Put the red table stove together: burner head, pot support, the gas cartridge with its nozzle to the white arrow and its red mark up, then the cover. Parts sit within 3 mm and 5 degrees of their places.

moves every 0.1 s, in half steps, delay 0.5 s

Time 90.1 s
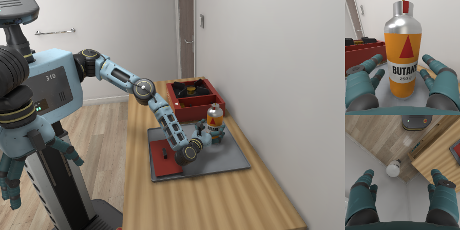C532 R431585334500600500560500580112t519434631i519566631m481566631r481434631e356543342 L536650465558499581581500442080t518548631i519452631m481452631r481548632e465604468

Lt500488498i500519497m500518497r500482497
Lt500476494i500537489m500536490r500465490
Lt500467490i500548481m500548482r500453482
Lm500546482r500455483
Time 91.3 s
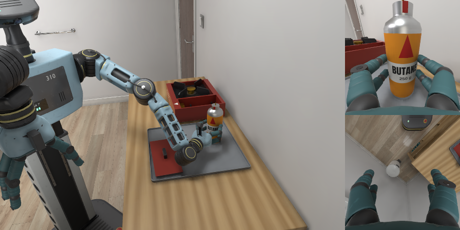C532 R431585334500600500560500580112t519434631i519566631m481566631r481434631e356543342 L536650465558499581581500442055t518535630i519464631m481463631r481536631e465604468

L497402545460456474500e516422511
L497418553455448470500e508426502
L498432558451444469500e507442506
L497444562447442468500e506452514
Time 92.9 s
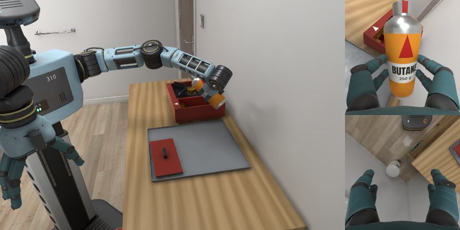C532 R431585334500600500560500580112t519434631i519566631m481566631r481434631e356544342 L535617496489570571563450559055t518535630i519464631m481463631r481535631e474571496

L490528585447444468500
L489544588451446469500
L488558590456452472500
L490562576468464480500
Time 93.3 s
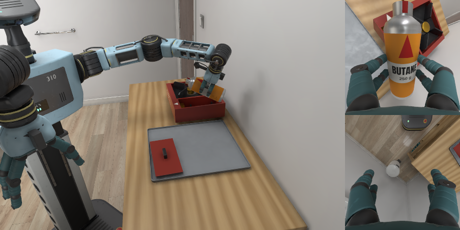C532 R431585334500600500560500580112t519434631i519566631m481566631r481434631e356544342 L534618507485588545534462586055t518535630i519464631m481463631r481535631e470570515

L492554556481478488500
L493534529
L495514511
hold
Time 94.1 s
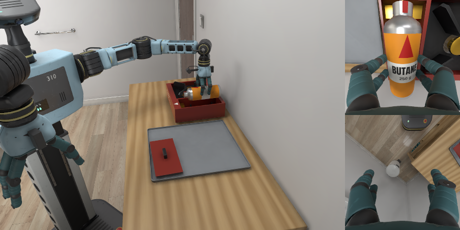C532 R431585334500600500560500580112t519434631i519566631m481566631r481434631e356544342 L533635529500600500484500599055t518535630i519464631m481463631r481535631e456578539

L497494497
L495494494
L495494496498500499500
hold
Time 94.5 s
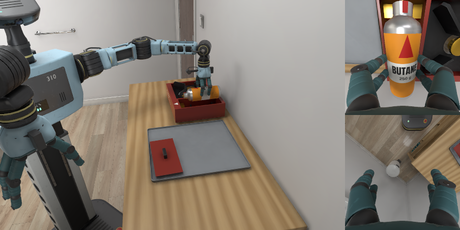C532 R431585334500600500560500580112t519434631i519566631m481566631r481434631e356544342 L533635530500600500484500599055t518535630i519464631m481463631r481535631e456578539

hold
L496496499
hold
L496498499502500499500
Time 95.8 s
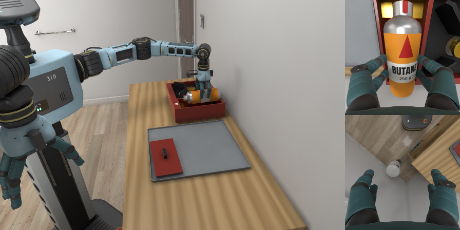C532 R431585334500600500560500580112t519434631i519566631m481566631r481434631e356544342 L532641529499600504484496599055t518535630i519464631m481463631r481535631e456579539

L496506501t500477495i500537489m500536489r500465490
L496498499t500492499i500513498m500513498r500488498
Lt500501500i500499500m500499500r500501500
Lt500502500i500498500m500498500r500502500
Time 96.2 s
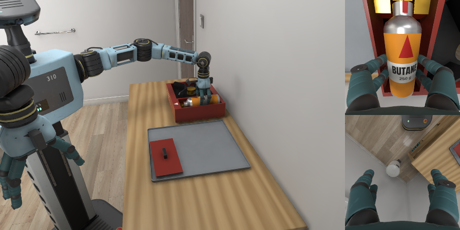C532 R431585334500600500560500580112t519434631i519566631m481566631r481434631e356544342 L532649529499600504484496599055t518535630i519464631m481463631r481535631e457580538

hold
Li500498500m500498500
hold
hold
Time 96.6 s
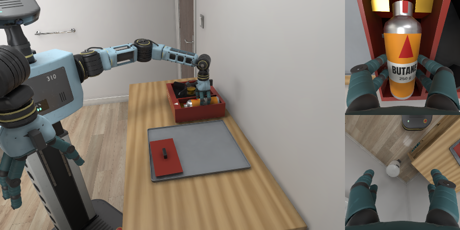C532 R431585334500600500560500580112t519434631i519566631m481566631r481434631e356544342 L532651529499600504484496599056t518535630i519463631m481463631r481536631e457580538

hold
L496474499t500501501
L496450499
L496434499
L495436503t500506500i500494500m500494500r500506500
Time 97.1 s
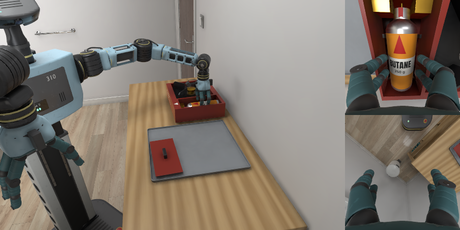C532 R431585334500600500560500580112t519434631i519566631m481566631r481434631e356544342 L532651529500600504484496599059t518537630i519462631m481462631r481537631e457580538

L488456511506500502500t500517500i500482500m500483500r500518500
L481476522512500501500t500523500i500474500m500475500r500526500
L478492527516500503500t500519500m500479500
L478498527516500503500t500504500i500496500m500495500r500505500
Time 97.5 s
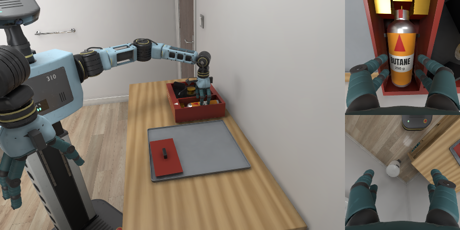C532 R431585334500600500560500580112t519434631i519566631m481566631r481434631e356544342 L532643529500600504484496599060t518538631i519462631m481462631r481538631e456580539

L484498518512500503500t500507500i500493500m500493500r500507500
Lm500495500
Lt500506499
L496502499
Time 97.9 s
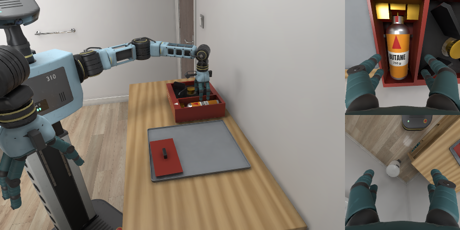C532 R431585334500600500560500580112t519434631i519566631m481566631r481434631e356544342 L530639532499600509484491598102t518559632i519441631m481441632r481559631e455579541

L496518501
L496536501
L496554501
L496562499
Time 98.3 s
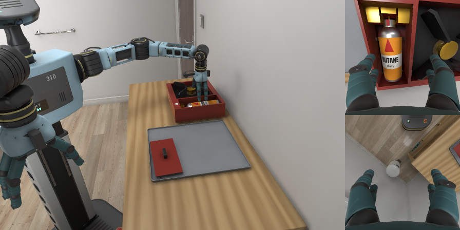C532 R431585334500600500560500580112t519434631i519566631m481566631r481434631e356544342 L528639534498599514485486598112t518566631i519435631m481435632r481565631e454579541

L496558499
L498548499
L496528505
L495512509
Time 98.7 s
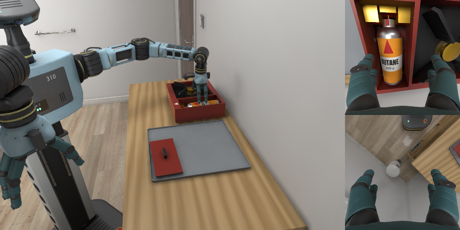C532 R431585334500600500560500580112t519434631i519566631m481566631r481434631e356544342 L528645535497599514485486598112t518566631i519434631m481434631r481566631e454580541

L494502513
L494498513i500501500
L495494511
L495492509m500503501
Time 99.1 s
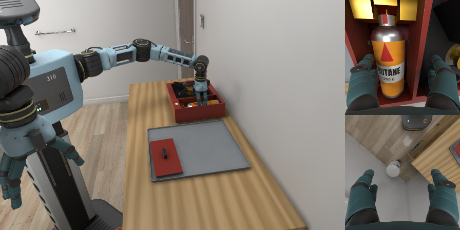C532 R431585334500600500560500580112t519434631i519566631m481566631r481434631e356544342 L528654535497599514485486598112t518566631i519433631m481434631r481566631e456581540

L496490507i500504501m500504501
L496490507i500505501m500506501
Li500506502
L496492505i500507502m500507502
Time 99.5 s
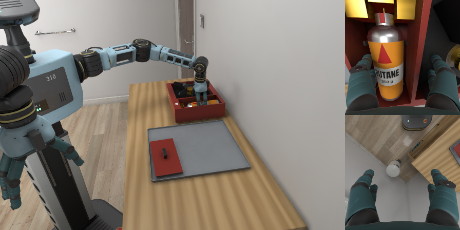C532 R431585334500600500560500580112t519434631i519566631m481566631r481434631e356544342 L528654536498599514485486598112t518566631i519431630m481431630r481566631e455581540

L494494505i500507503m500507503
Li500507503m500507503
Li500507503m500507503
Lm500508503
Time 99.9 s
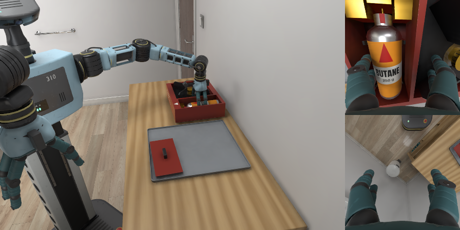C532 R431585334500600500560500580112t519434631i519566631m481566631r481434631e356544342 L528653537498599514485486598112t518566631i519431629m481431629r481566631e455581541

Li500507503
Li500508503m500508503
L497500503m500508504
L498500499i500508503m500509504
L498500493
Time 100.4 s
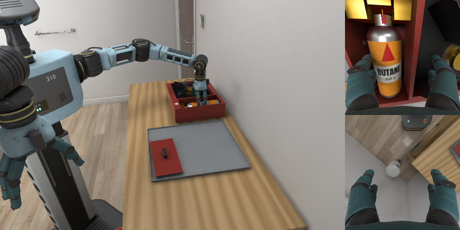C532 R431585334500600500560500580112t519434631i519566631m481566631r481434631e356544342 L528652537498599514485486598112t518566631i519432630m481432630r481566631e454581541

L499498489
L499484489
L498462493
L497444495i500503501m500504501
L497438497i500497499m500497499
L497450497i500495498m500494498
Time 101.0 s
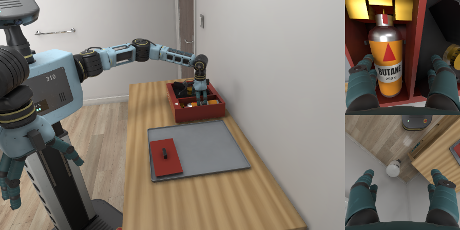C532 R431585334500600500560500580112t519434631i519566631m481566631r481434631e356544342 L528652536498599513485486598112t518566631i519435632m481435632r481566631e455581541

Li500494498
L498488499m500496498
hold
hold
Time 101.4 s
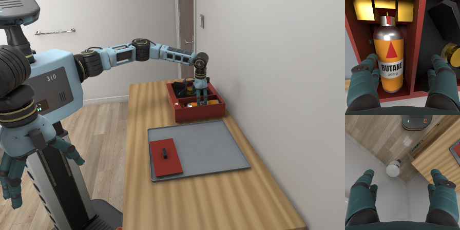C532 R431585335500600500560500580112t519434631i519566631m481566631r481434631e356544342 L528646535498599514485486598110t518566631i519440633m481441634r481566631e454580542

hold
L499498483494500498500
L501498467490500497500
L505498456486500498500
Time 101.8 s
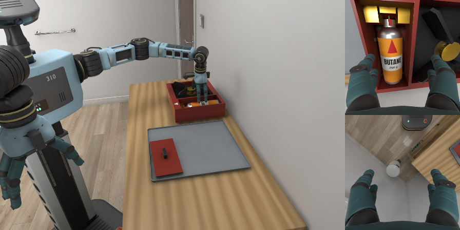C532 R431585334500600500560500580112t519434631i519566631m481566631r481434631e356544342 L528641535498599514485486598112t518566631i519435631m481435632r481566631e454580542

L504498451484500497500
L504498451484500497500
L502502457484500497500
L502518473
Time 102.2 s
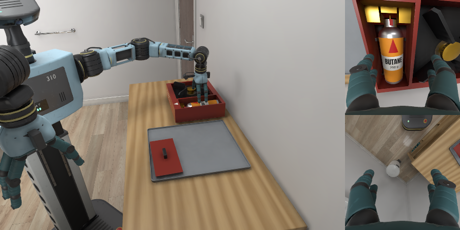C532 R431585334500600500560500580112t519434631i519566631m481566631r481434631e356544342 L528641533498599512485488598112t518566631i519434631m481434631r481566631e454580541

L500538487
L497554497
L498562499
L498560499
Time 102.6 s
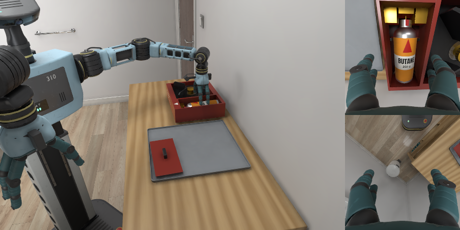C532 R431585334500600500560500580112t519434631i519566631m481566631r481434631e356544342 L530642524499600503484497599112t518566631i519434631m481434631r481566631e455580540

L498550499
L497532495
L496514491
L498502487
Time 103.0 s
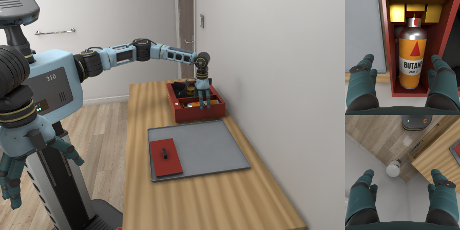C532 R431585334500600500560500580112t519434631i519566631m481566631r481434631e356544342 L530650523499600501484499599112t518566631i519434631m481434631r481566631e456581539

L498498485r500499500
L500496487t500499501
L498492491
L498488491t500496502r500496501
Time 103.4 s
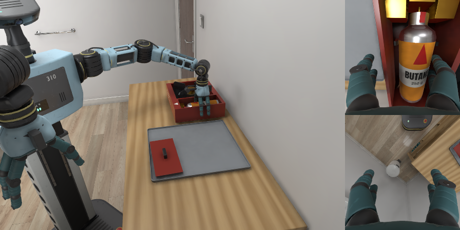C532 R431585334500600500560500580112t519434631i519566631m481566631r481434631e356544342 L530657522499600501484499599112t518566631i519434631m481434631r481567631e458582538

L498488493r500495502
L500490494t500495502r500494502
Lt500494502r500493502
Lr500493503
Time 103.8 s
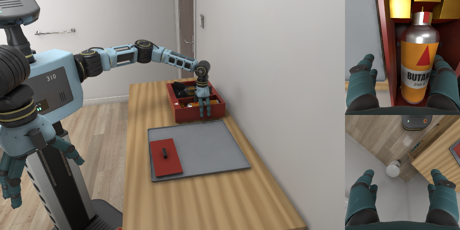C532 R431585335500600500560500580112t519434631i519566631m481566631r481434631e356544342 L530657521499600501484499599112t518569630i519434631m481434631r481570630e458582537

Lt501494502r500493503
Lt501494502r500493503
Lt500493503r500492503
L498496493
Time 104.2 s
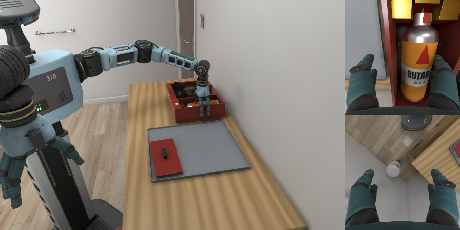C532 R431585335500600500560500580112t519434631i519566631m481566631r481434631e356544342 L530656520500600501484499599112t518569630i519434631m481434631r481569630e458581537

L498494491r500492503
Lr500491503
L498494491t500493502
Lt500492503
Lr500491504
Lr500491504
Lr500490504
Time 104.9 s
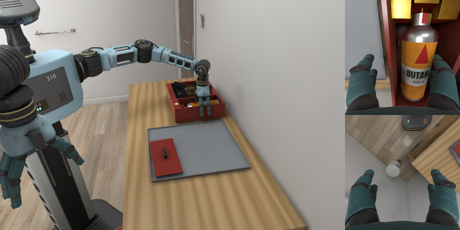C532 R431585335500600500560500580112t519434631i519566631m481566631r481434631e356544342 L530655521500600501484499599112t519568631i519434631m481434631r481568630e458581537

Lt500492502
L497500495
L498500499t500492502
L496500505r500490503
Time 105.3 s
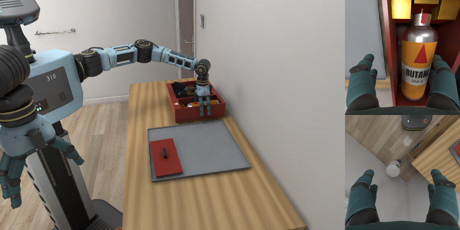C532 R431585335500600500560500580112t519434631i519566631m481566631r481434631e356544342 L530655520500600501484498599112t518567631i519434631m481434631r481567631e458581537

L495498511r500490503
L495482511
L496458507
L498440501t501498501r500495501
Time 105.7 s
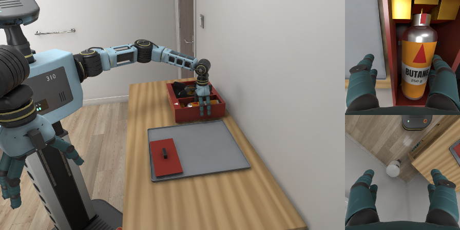C532 R431585335500600500560500580112t519434631i519566631m481566631r481434631e356544342 L530655521500600502485498599112t518566631i519434631m481434631r481567631e458581537

L496436501t500504499r500502499
L496450501t500506499r500507498
Lr500508498
Lt500503499r500506498
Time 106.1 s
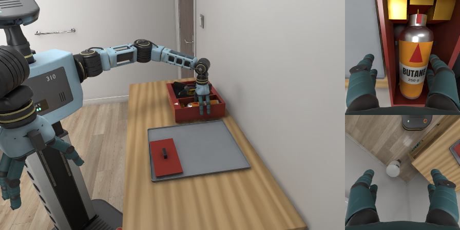C532 R431585334500600500560500580112t519434631i519566631m481566631r481434631e356544342 L530651522500600501485499599109t518559633i519434631m481434631r481558634e457581539

hold
hold
hold
L482486476500516500500t500493500i500507500m500507500r500493500
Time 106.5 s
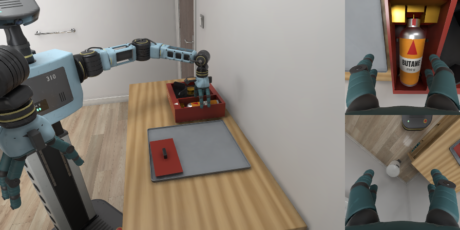C532 R431585334500600500560500580112t519434631i519566631m481566631r481434631e356544342 L530644522500600501484499599112t519565632i519434631m481434631r481563632e456580540

L467478451500532500500t500488500i500512500m500512500r500488500
L446474415500556500500m500512500r500488500
L432480392500572500500t500490499i500510499m500511499r500489499
L420488374500584500500t500489500i500510500m500511500r500489500
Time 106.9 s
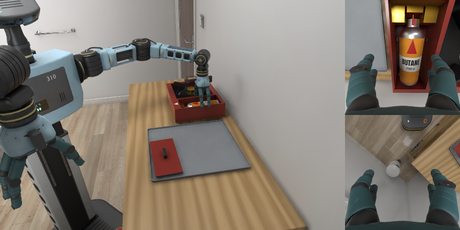C532 R431585334500600500560500580112t519434631i519566631m481566631r481434631e356544342 L530644522500600501484499599112t519566631i519434631m481434631r481566631e456580540

L414496366499588502500t500489500i500511500m500511500r500489500
L411502361499588502500t500488500i500512500m500512500r500488500
L412508360498588501500t500489500i500511500m500512500r500489500
L410514359498586501500t500489500i500511500m500512500r500489500
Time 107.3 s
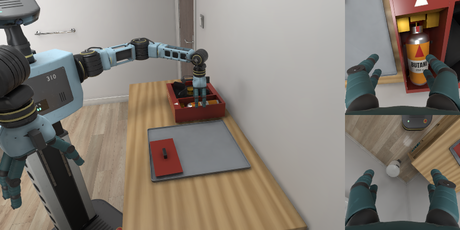C532 R431585334500600500560500580112t519434631i519566631m481566631r481434631e356544342 L523640511500600501511499599091t519553631i519446631m481447631r481553631e453580542

Re504500501 L410520359499584502500t500488500i500511500m500512500r500488500e543494452
L410526359499580502500t500488500i500512500m500512500r500488500
L413530362499574502500t500495500i500512500m500511500r500488500
L414542366499566502500t500494500i500505500m500505500r500495500
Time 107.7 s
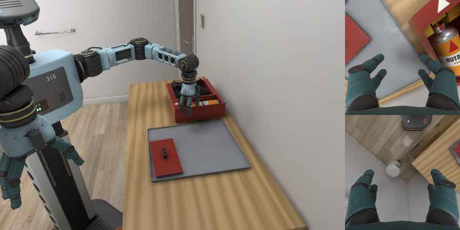C532 R431585334500600500560500580112t519434631i519566631m481566631r481434631e356544342 L509640488501600501559498581065t519539631i519458631m481459631r481541631e454580541

L420550374498556501500i500506500m500504500r500495500
L432552399498538501500t500495499i500505499m500505499r500495499
L451544427498522501500t500491497i500514496m500514496r500486496
L471530458498510501500t500500499i500502500m500501500r500499500
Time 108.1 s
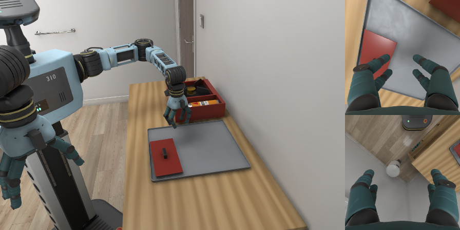C532 R431585334500600500560500580112t519434631i519566631m481566631r481434631e356544343 L493645461501600501591499541038t519526631i519472632m481474631r481526631e462579532

L485514481t500502501
hold
Lt500502501
hold
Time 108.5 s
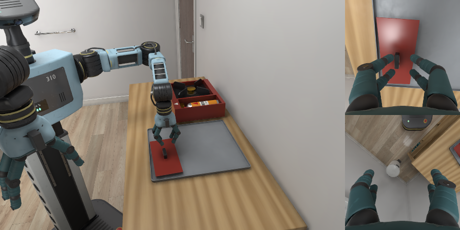C532 R431585334500600500560500580112t519434631i519566631m481566631r481434631e356544343 L484653446501600501598499521027t519521630i519478631m481479631r481521631e469581519

hold
hold
L499500502
hold
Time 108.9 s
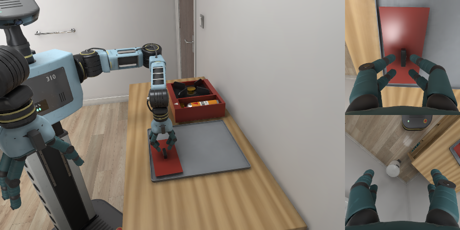C532 R431585334500600500560500580112t519434631i519566631m481566631r481434631e356544343 L482655443500600500598500519029t519523631i519478631m481477631r481522631e470582517

L501500502
L499500502
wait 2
L499520502
L499540504
L499552504
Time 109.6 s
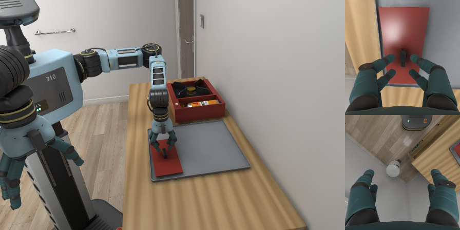C532 R431585334500600500560500580112t519434631i519566631m481566631r481434631e356544343 L482655443500600500598500519029t519523631i519477631m481477631r481523631e470582517

L499548502
L498532501
hold
hold
Lt500495500i500506500m500505500r500495500
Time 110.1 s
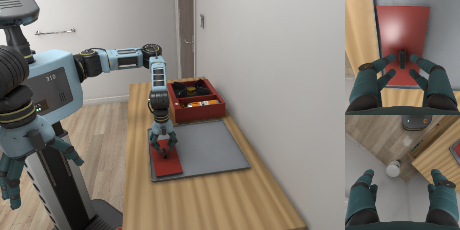C532 R431585334500600500560500580112t519434631i519566631m481566631r481434631e356544343 L482659444500600500598500519029t519523631i519477631m481477631r481523631e470583516

hold
Lt500495500m500505500r500494500
Lt500495500i500506500m500505500r500494500
Lt500495500i500506500m500505500r500495500
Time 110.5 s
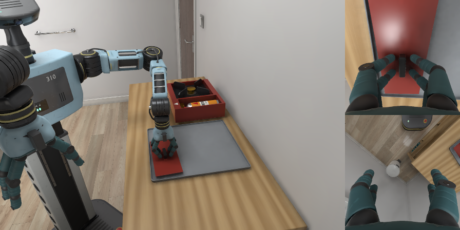C532 R431585334500600500560500580112t519434631i519566631m481566631r481434631e356544343 L482664444500600500598500519029t519523631i519477631m481477631r481523631e471585516

Lt500495500i500506500m500505500r500494500
Lt500495500i500506500m500505500r500494500
Lt500499500i500501500m500505500r500499500
Lt500494497i500511495m500510496r500490496
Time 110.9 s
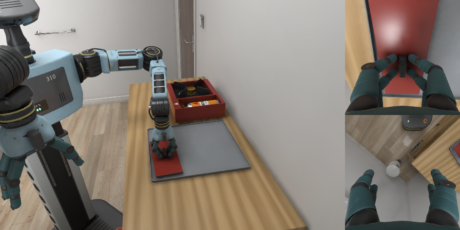C532 R431585334500600500560500580112t519434631i519566631m481566631r481434631e356544343 L482664444500600500598500519019t519518631i519483631m481482631r481518631e471585516

Lt500483491i500527485m500526486r500474486
Lt500473484i500539472m500538473r500461472
Lt500472483i500541469m500539470r500459469
hold
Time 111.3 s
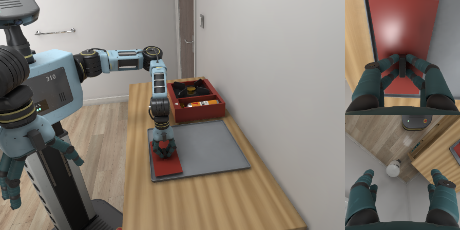C532 R431585334500600500560500580112t519434631i519566631m481566631r481434631e356544343 L482664444500600500598500519011t519514632i519486632m481486632r481514632e471585516

hold
L499468502e501486498
L502436507500496500500e497476510
Re504498501 L513402527500482500500e487466536
L525386555500466500500
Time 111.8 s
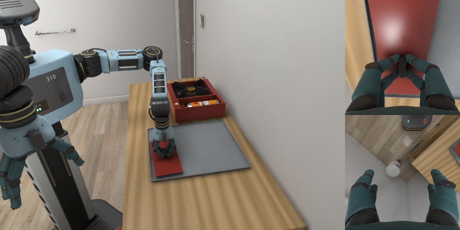C532 R431585334500600500560500580112t519434631i519566631m481566631r481434631e356544343 L482664444500600500598500519007t519512630i519488631m481488631r481512631e471585516

L545390588500446500500
L559406613500430500500
L568432630502420501500
L572448640502416501500
L574462645502414501500
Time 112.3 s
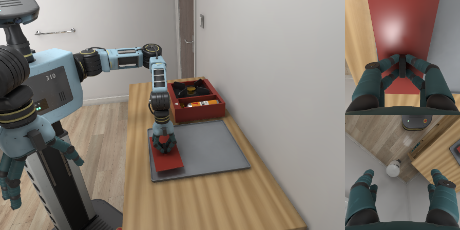C532 R431585334500600500560500580112t519434631i519566631m481566631r481434631e356543342 L484654446500600500597500524007t519512630i519488631m481488631r481512631e468580521

L576470647500414500500
L576480647502416501500
L577488650502418499500
L577494650502420499500
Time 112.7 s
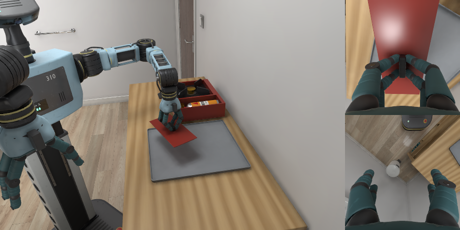C532 R431585334500600500560500580112t519434631i519566631m481566631r481434631e356543343 L494639465500600500580500560007t519512630i519488631m481488631r481512631e459578536

L577500650502424499500
L574506647502432499500
L572510640502442499500
L557514617502458499500
